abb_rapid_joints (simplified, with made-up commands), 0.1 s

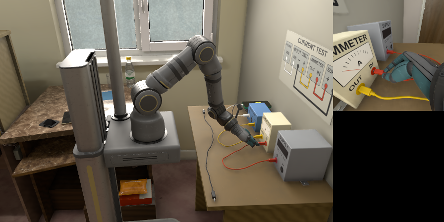R joints -9 46 11 120 72 -63 46, 507 0 35, 78 -4 -62, -5 -100 0, 0, tips 12 32 104, 14 46 105, 5 37 57. Torso joints 573. Base. Camera 78 -905 693, 5 88 -47, 100 -7 -3
MoveAbsJ [-9.4,46.3,11.3,120.1,72.1,-62.5,46.2], v10, fine, tool0;
g_MoveTo 0.0;
Set_thumb [11.8,31.5,104.1];
Set_index [13.9,45.8,105.2];
Set_middle [5.2,36.7,57.1];
Set_torso [573.1];
Set_base [0.0,0.0,0.0];

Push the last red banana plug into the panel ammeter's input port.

MoveAbsJ [-9.3,47.0,11.1,118.4,72.0,-62.1,45.4], v80, fine, tool0;
Set_thumb [13.8,42.8,100.6];
Set_index [15.8,32.4,99.7];
Set_middle [5.1,36.7,55.9];
